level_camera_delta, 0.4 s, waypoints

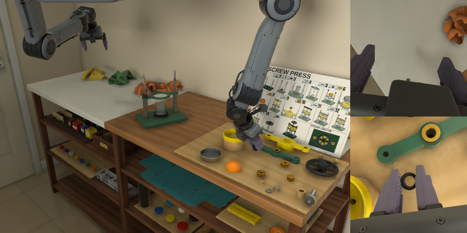R 298 592 1073, 46 84 29, 53 0 -85, 23. L -414 328 1654, -2 83 56, 100 -2 7, 94. Base. Camera 648, -1 40 92, 100 2 0

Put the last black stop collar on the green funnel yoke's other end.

R457418567500470500478 L500500500 B500500500
